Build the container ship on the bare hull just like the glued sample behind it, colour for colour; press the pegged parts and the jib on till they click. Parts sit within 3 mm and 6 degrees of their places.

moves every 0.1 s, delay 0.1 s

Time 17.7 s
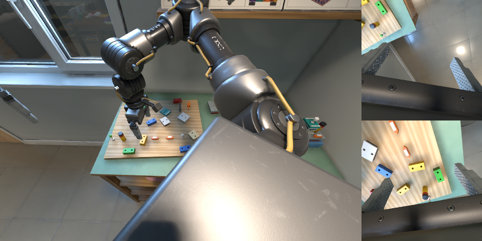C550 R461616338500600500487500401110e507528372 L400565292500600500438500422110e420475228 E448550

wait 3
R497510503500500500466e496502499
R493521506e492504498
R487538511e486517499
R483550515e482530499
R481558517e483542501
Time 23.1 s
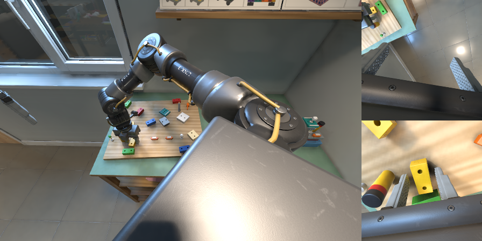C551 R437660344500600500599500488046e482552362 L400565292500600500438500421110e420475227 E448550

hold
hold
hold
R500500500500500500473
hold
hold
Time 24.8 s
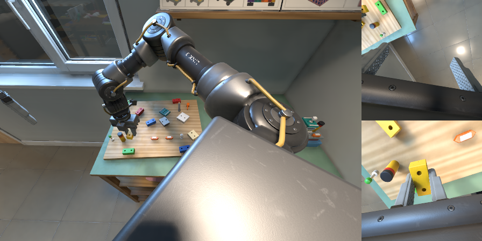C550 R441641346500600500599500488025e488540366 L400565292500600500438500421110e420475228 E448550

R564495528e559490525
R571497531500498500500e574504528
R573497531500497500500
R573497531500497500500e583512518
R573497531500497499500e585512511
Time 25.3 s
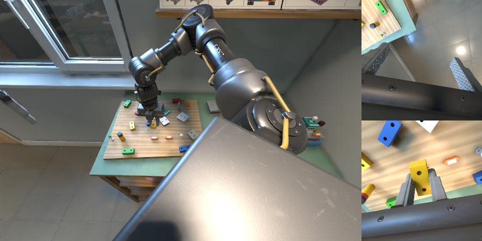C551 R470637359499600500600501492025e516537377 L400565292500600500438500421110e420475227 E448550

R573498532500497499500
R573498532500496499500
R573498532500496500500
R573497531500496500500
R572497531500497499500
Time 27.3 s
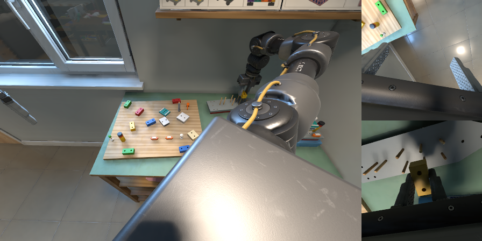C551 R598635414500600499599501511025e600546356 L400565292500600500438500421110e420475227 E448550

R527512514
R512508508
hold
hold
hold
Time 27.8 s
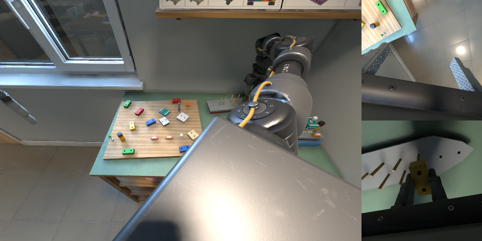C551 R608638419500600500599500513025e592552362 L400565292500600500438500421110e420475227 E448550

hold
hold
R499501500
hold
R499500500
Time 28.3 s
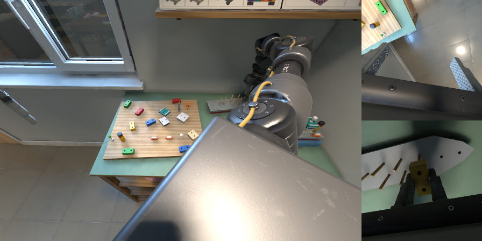C551 R607638419500600500599500513025e592552362 L400565292500600500438500421110e420475227 E448550

hold
hold
hold
R499508500
R498516500500499500500
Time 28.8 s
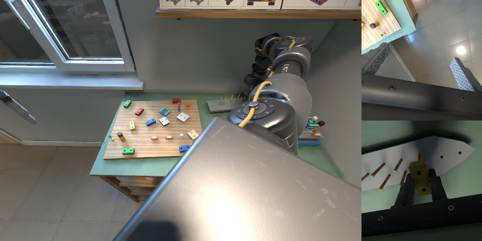C551 R607638419500600500599500513025e592552362 L400565292500600500438500421110e420475227 E448550

R498519500
R499515500
R500512500
R500511499
R500517500
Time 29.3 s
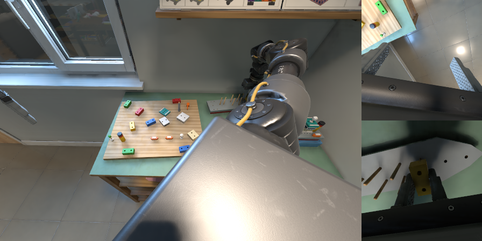C551 R607646419500600500599500513025e591554363 L400565292500600500438500421110e420475227 E448550

R500523500
R500523500
R500518500
R500510500
R500504499500500500500
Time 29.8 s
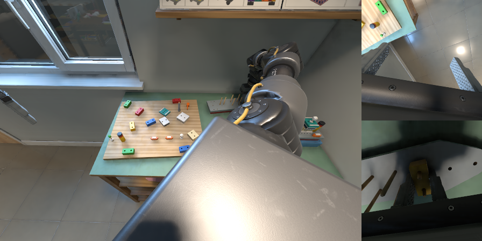C551 R607655419500600500599500513025e589558364 L400565292500600500438500421110e420475227 E448550

hold
hold
hold
R500500500500500500513
hold
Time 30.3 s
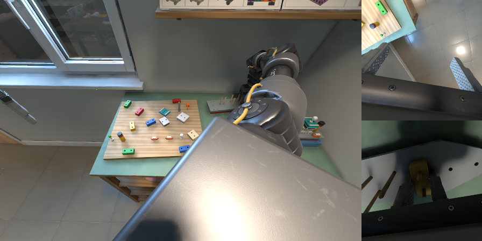C551 R607655419500600500599500513025e588559364 L400565292500600500438500421110e420475227 E448550

hold
hold
hold
hold
R500493500
R500483500
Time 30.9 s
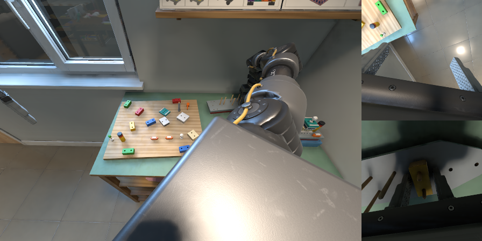C551 R607656419500600500599500513038e588559364 L400565292500600500438500421110e420475227 E448550

R499468500
R498455499
R492454496
R481464492500500501500
R465478487501500503500
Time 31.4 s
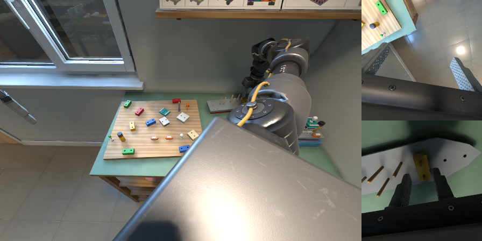C551 R607643419500600500599500513038e592552362 L400565292500600500438500421110e420475227 E448550

R447489482502500506500
R434495477502500508500
R426498474501500508500
R425498474500500506500
R424499474
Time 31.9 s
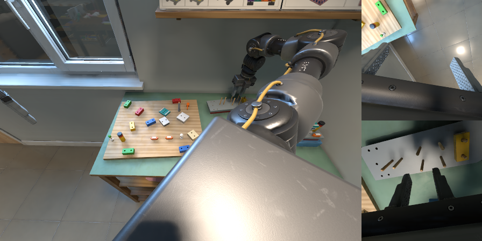C551 R586635412494600503599506513038e602545353 L400565292500600500438500421110e420475227 E448550

R425501474499500502500
R425502473498500501500
R425502473497500501500
R425502473497500501500
R426502473497500501500
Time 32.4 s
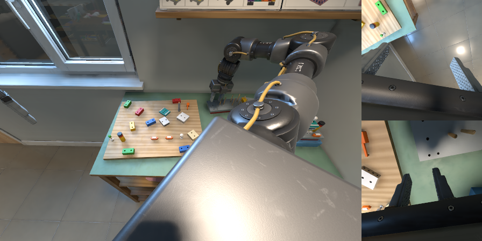C551 R548635399490599502599510513038e597548358 L400565292500600500438500421110e420475227 E448550

R426502473
R427502473498500500500
R426502473497500500500e445516528
R426502473497500500500e438510527
R426502473497499499500e434499524
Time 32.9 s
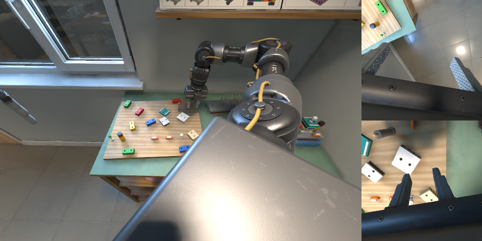C551 R514636386489599498599511512038e577557371 L400565292500600500438500421110e420475227 E448550

R427502473498499498500e427491521
R427502473499500497500e422484516
R427502473500500496500e414479511
R428503474501500495500e410473503
R429502475503500495500e410474495
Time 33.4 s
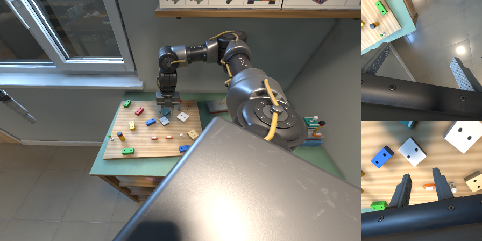C551 R479637374493600495599508513038e542552380 L400564292500600500438500421110e420475227 E448550

R429503475503500496500e412483486
R428502474503500497500e418496480
R427503474502500498500e420500473
R428503474502500499500e424496466
R427502474e427496460 Le502499500
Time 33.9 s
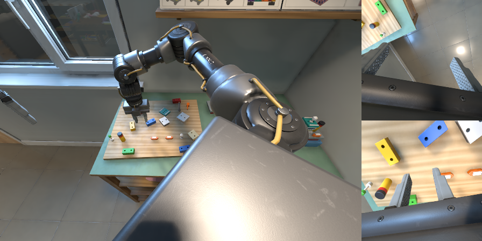C551 R446639363500600499599500513038e501546373 L400565292500600500438500421110e420475227 E448550

R429503474e433502457
R431503475
R443509479
R457512485
R475512491
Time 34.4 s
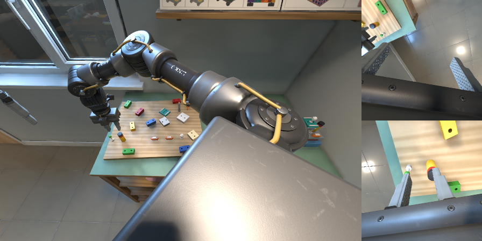C550 R414641351500600500599500513038e470548353 L400566292500600500438500421110e421475228 E448550

R489507497
hold
hold
R501500500
hold
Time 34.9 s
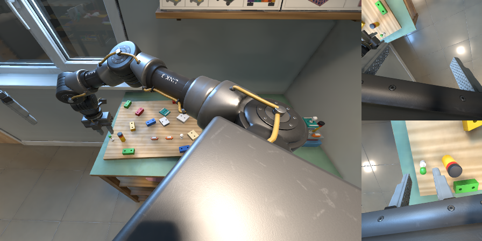C551 R407644349500600500599500513038e464552346 L400566292500600500438500421110e420475227 E448550

hold
hold
R501500499
hold
hold
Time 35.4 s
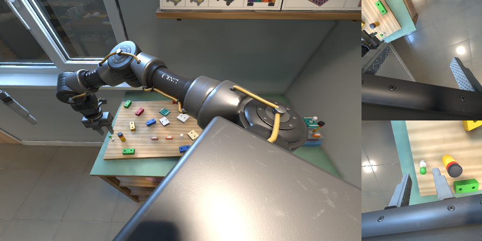C551 R407644349500600500599500513038e464552346 L400566292500600500438500421110e420475227 E448550

hold
R500511499500500500496
R501522498
R501533498
R500535499
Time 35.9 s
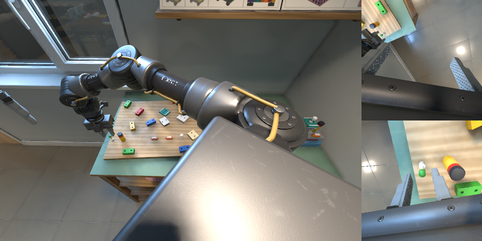C550 R407648348500600500599500513034e464554346 L400566292500600500438500421110e420475228 E448550

R500531500
R500523500
R500511500
hold
hold
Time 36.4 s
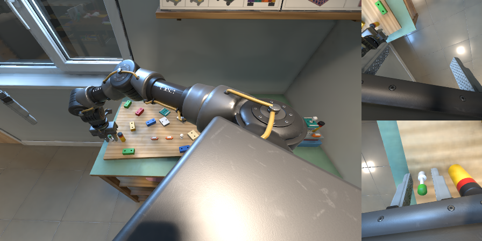C551 R408660348500600500599500513034e462563343 L400566292500600500438500421110e420475227 E448550

R500500500500500500473
hold
hold
hold
hold
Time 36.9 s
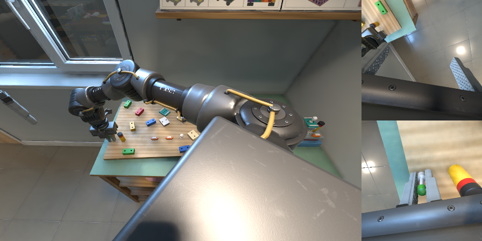C551 R408660348500600500599500513013e462563343 L400566292500600500438500421110e420475227 E448550

hold
R500498500
R500489500
R501476500
R505458502
R512446504
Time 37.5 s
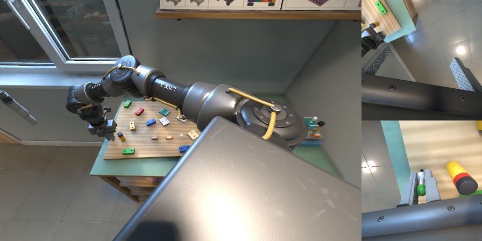C551 R408657348500600500599500513013e463561344 L400566292500600500438500421110e421475227 E448550

R525449508
R539461512e537466535
R555479518
R567490522
R575496525
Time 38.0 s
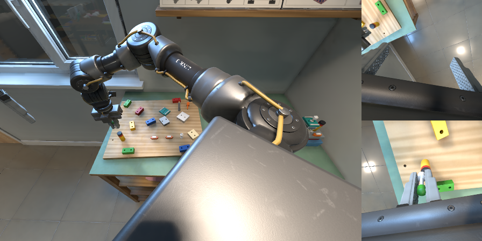C550 R420636352499600501599501513013e477544359 L400564292500600500438500421110e421475227 E448550

R577498525
R577498525
R576498525
R574498524e573494520
R575498524
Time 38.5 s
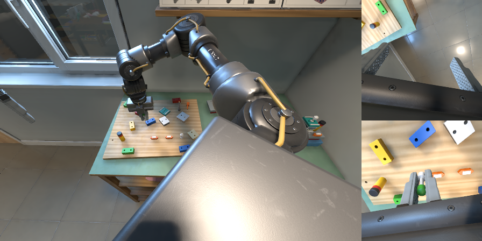C551 R455634364499600500599501513013e510542375 L400564292500600500438500421110e421475227 E448550

R575497524
R575498524
R574498525
R574498525
R574498524
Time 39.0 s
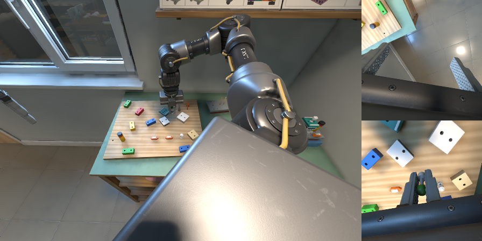C551 R493634376499600500599501513013e546542379 L400565292500600500438500421110e420475227 E448550

R575497524
R575498524
R571498523
R551499517
R529499510
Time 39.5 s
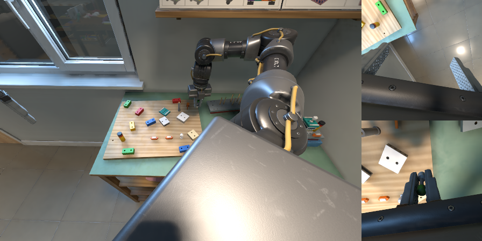C551 R527633387499600500599501513013e579549370 L400565292500600500438500421110e420475227 E448550

R512499505
R508499503
R508499503
R510499503
R511499504
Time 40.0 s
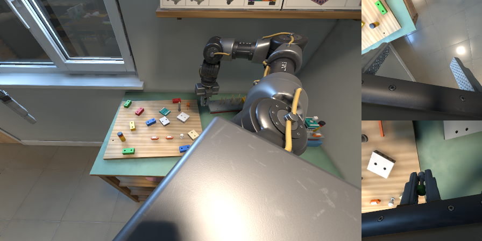C551 R534633390500600500599500513013e587551366 L400565292500600500438500421110e421475227 E448550

R511500504
R509500503
R508501502
R509500503
R511499503
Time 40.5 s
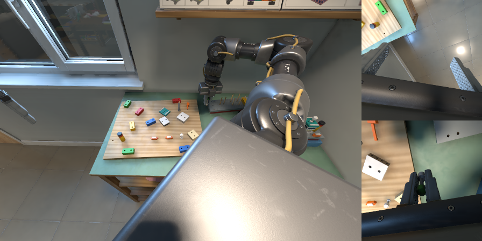C551 R538633391500600500599500513013e589552364 L400565292500600500438500421110e421475227 E448550

R512498504e507499496
R511499503e507499496
R522499508e511495492 Le499499501
R544499514e522496484
R567498521e528490477 Le500501500
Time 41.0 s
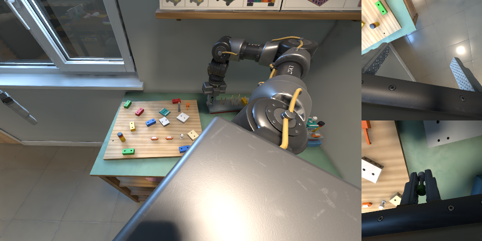C551 R545633393500600500599500513013e592553362 L400566292500600500438500421110e420475227 E448550

R579496526e528484476 Le500501500
R576497525e518480482
R575497525e512476487
R574497525e504477494
R573497525e498483500
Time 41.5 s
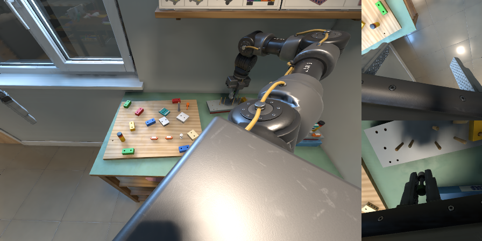C551 R579632405499600499599501513013e602545353 L399565292500600500438500421110e420475227 E448550

R570497524
R565498522
R559499520
R543500514
R526501508
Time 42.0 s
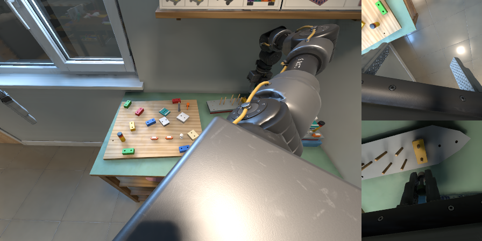C551 R610630415499600500599501513013e598543357 L400565292500600500438500421110e420475227 E448550

R513500505e488505511
R510499503500500499500e488505508
R513499503e489503508 Le500501500
R514501504e491500507
R513501504e492495505
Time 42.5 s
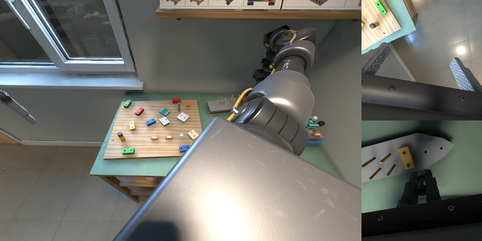C550 R618630418500600500599500513013e592547362 L400565292500600500438500421110e420475227 E448550

R512500504e495494504
R512499503e496497503
R512499503e496499502
R513499504e497499502
R518500506e497505503
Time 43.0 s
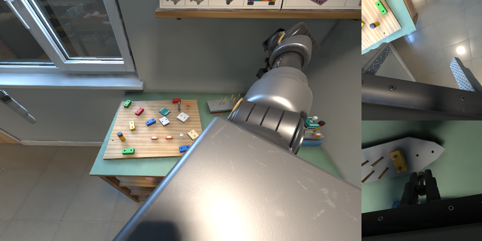C551 R623630419500600500599500513013e589545364 L400565292500600500438500421110e420475227 E448550

R523500508
R519499506
hold
hold
hold
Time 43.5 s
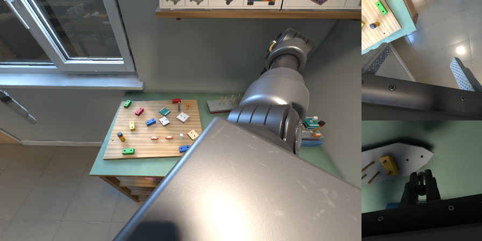C551 R630630422500600500599500513013e588549364 L400565292500600500438500421110e420475227 E448550

R500500499
hold
R500502500 L500502500
R500507500e500508500 L500507500e501508500
R500516500e500517500 L500517500e501517500
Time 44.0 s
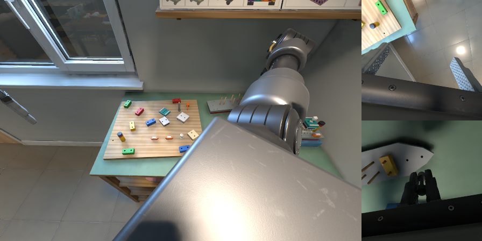C551 R630630422500600500599500513013e588549364 L400565292500600500438500421110e420475227 E448550

R500525499e500525500 L500525499e500525500
R500530500e501528500 L500530500e499526501
R500530500e501527500 L500529500e498526501
R500526500e500526500 L500527500e499525501
R500522501e500523500 L500522499e500524500
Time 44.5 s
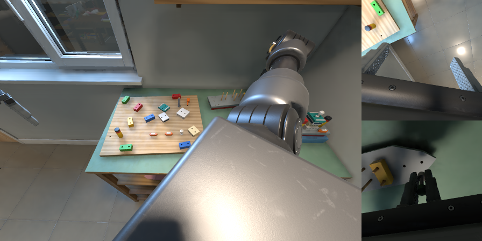C551 R630632421500600500599500513013e589548364 L400567292500600500438500421110e420475228 E448550

R500516500e499521500 L500517499e503522498
R500509499 L499509499
hold
hold
L500501499
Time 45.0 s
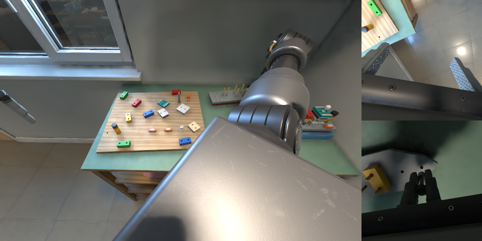C551 R630630422500600500599500513013e588549364 L399565292500600500438500421110e420475227 E448550

hold
hold
R500508501
R500514502
R500517501
R500513502
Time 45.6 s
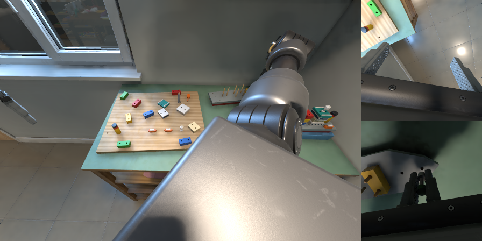C551 R630633422500600500599500513013e589550364 L400565292500600500438500421110e420475227 E448550

R500511501
R500511501
R500511500
R500511500
R500511500
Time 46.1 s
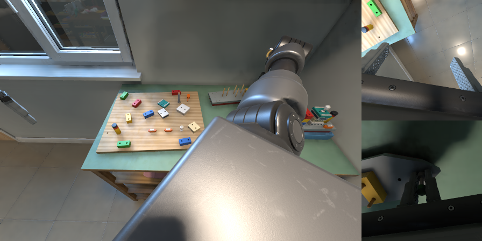C550 R630637423500600500599500513013e589553364 L400565292500600500438500421110e420475228 E448550

R499510500
R499505501
R499500500
R499499500
hold
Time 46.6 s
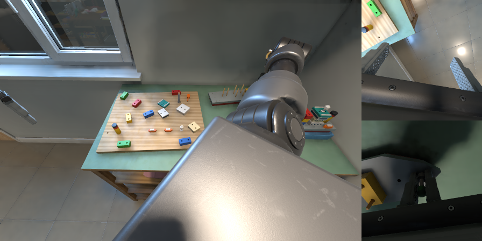C550 R630638423500600500599500513013e589553364 L400565292500600500438500421110e420475228 E448550

hold
R499499500
hold
R499499500500500500521
hold
hold
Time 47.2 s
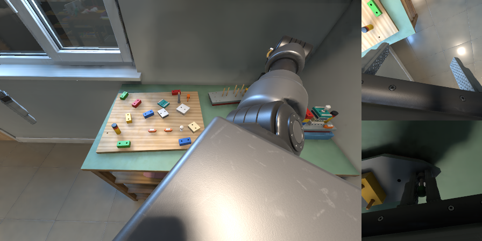C551 R630638422500600500599500513013e589552364 L399565292500600500438500421110e420475227 E448550

hold
hold
hold
Re502498499
hold
R500497499
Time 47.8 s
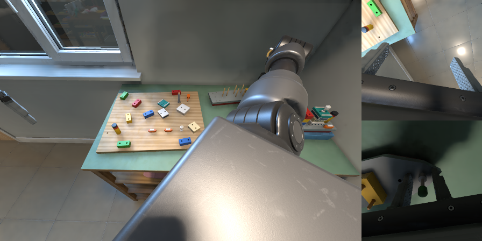C551 R630638422500600500599500513034e589552364 L400565292500600500438500421110e420475227 E448550

R500487500e501486499 Le500500500
R499474500e501475499 L500500500
R497460500e499462498
R490454498501500502500e498454496
R475458496503500505500e501446490
